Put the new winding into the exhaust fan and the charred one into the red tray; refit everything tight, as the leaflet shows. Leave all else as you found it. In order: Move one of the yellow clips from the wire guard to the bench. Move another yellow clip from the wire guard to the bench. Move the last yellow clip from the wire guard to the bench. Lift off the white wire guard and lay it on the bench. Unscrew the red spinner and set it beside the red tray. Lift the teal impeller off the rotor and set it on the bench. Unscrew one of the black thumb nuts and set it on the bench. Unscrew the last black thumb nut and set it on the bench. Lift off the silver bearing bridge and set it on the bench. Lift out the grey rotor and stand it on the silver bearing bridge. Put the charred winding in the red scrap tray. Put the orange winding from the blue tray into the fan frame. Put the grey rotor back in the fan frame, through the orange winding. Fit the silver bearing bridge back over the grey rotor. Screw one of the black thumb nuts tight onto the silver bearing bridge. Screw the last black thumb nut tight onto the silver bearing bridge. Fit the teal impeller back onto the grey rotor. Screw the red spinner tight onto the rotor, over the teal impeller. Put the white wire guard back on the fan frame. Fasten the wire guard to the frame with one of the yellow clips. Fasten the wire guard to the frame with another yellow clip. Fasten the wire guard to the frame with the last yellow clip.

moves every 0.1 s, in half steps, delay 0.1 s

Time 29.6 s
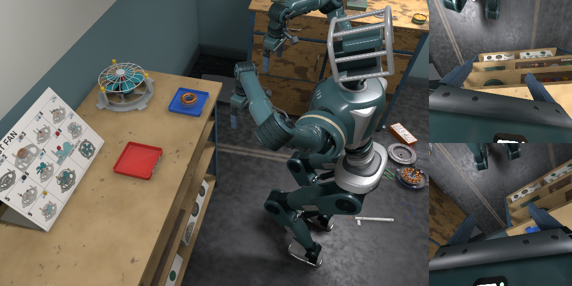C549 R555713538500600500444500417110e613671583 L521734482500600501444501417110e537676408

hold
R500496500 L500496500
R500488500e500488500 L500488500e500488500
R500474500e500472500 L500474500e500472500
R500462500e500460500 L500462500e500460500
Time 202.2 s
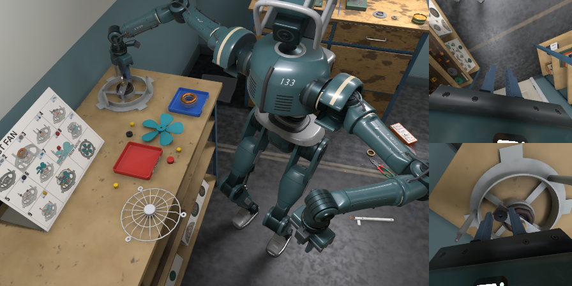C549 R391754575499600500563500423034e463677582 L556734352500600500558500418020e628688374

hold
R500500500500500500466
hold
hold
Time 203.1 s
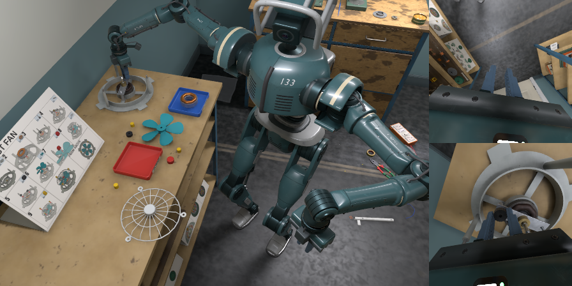C549 R391754575500600500553500415026e463677582 L556734352500600500558500418020e628688374

R500500500500386500500
R500500500500384500500
R500500500500384500500
R500500500500384500500e501508503
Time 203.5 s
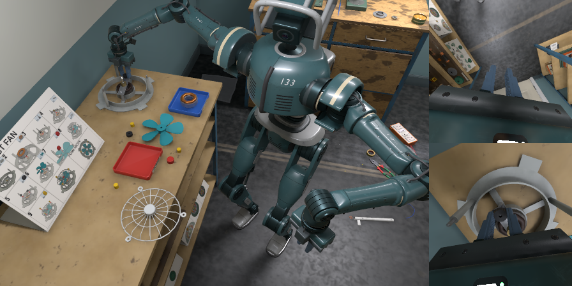C549 R391754575499600500596500473026e463677582 L556734352500600500558500418020e628688374

R500500500500384500500
R500500500500384500500
R500500500502382501500
R500500500502384501500
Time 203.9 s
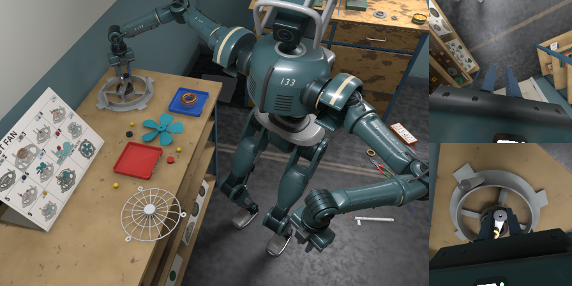C549 R391754575500600499585501553026e463678582 L556734352500600500558500418020e628688374

R500500500502384501500
R500500500500384500500e501510503
R500500500500382500500
R500500500502382501500
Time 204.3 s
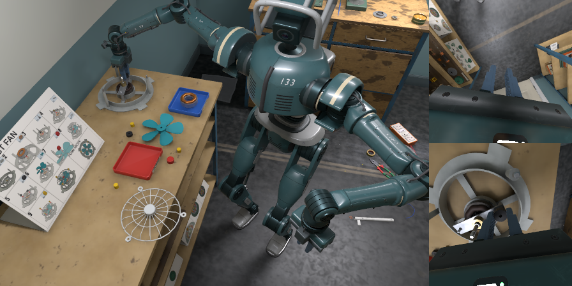C549 R391754575500600499518501598026e463678583 L556734352500600500558500418020e628688374

R500500500502384501500
R500500500500384500500
R498500499502384501500
R498500499502384501500
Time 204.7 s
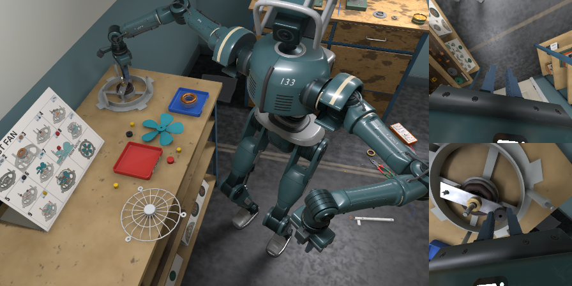C549 R391754575500600499439501579026e463679583 L556734352500600500558500418020e628688374

R500500500500384500500e501510503
R500500500499384502500
R500500500499382502500
R500500500500382500500
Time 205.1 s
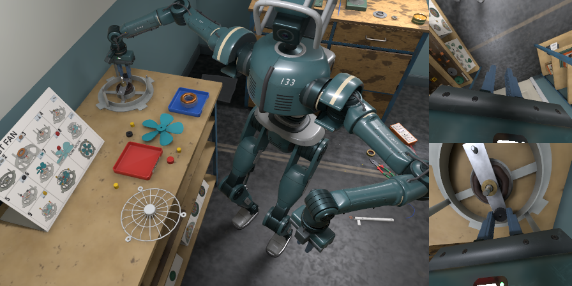C549 R391754575500600499400500508026e464680583 L556734352500600500558500418020e628688374

R500500500499384502500
R500500500499384502500
R500500500500384500500
R500500500500392500510
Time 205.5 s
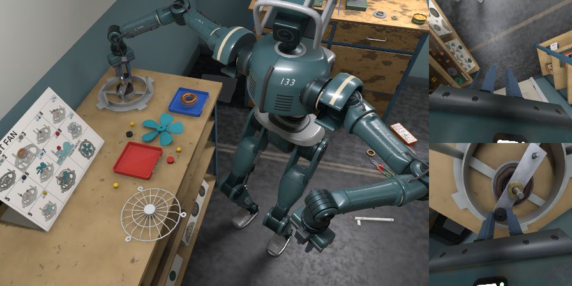C549 R391754575500600499427500431026e463680583 L556734352500600500558500418020e628688374

R500500500499430502508
R500500500499472502500
R500500500
hold
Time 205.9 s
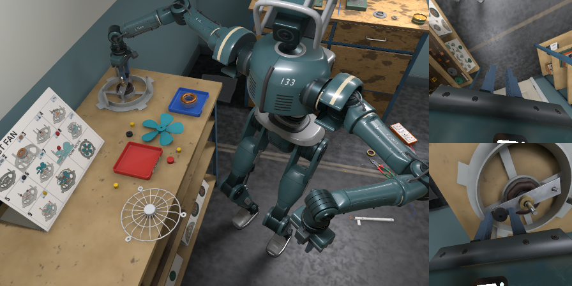C549 R391754575500600499471499404034e464680583 L556734352500600500558500418020e628688374

hold
R500500500500546500500e499508502
R500500500500592500500
R500500500500614500500
R500500500500616500500
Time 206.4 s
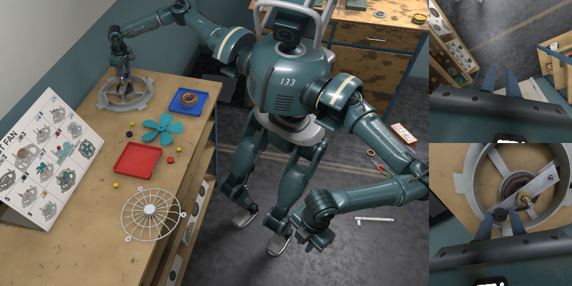C549 R391754575499600499443499418034e464681583 L556734352500600500558500418020e628688374

R500500500500616500500
R500500500498616499500
R500500500498616499500
R500500500500618500500e500500500
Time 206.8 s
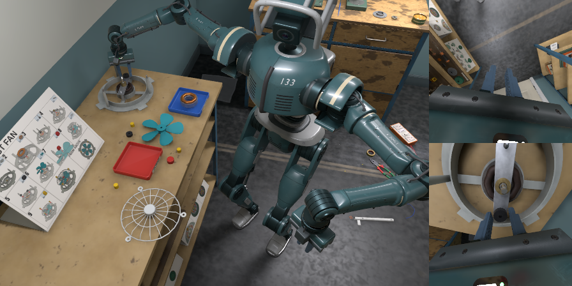C549 R391754575500600499401500486034e464679583 L556734352500600500558500418020e628688374

R500500500500618500500
R500500500500616500500
R500500500500616500500
R500500500500616500500e502500501
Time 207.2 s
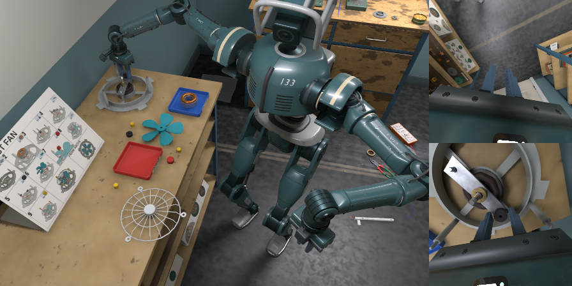C549 R391754575500600499424500565034e463679583 L556734352500600500558500418020e628688374

R500500500500616500500
R498500499500616500500
R500502500500616500500
R500500500500616500500
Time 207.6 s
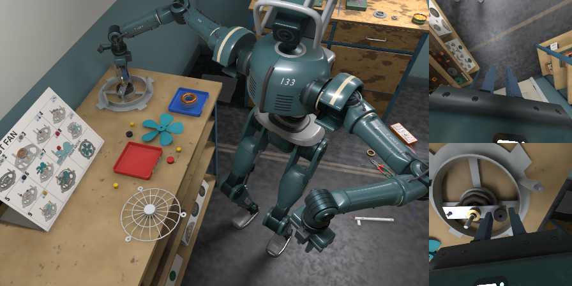C549 R391754575500600500497500600034e463679583 L556734352500600500558500418020e628688374

R500498500500616500500
R500500500500616500500e502502501
R500500500500616500500
R500500500500616500500
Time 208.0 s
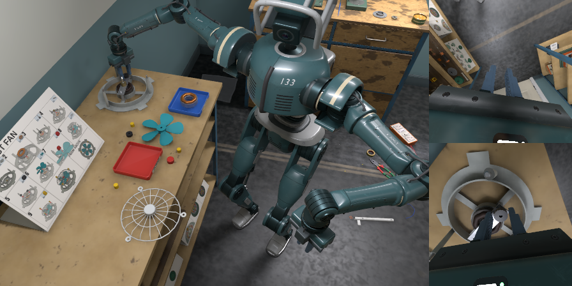C549 R391754575500600500572500570034e463678582 L556734352500600500558500418020e628688374

R500500500500616500500
R500500500500618500500
R500500500500616500500
R500500500500616500500e500502500
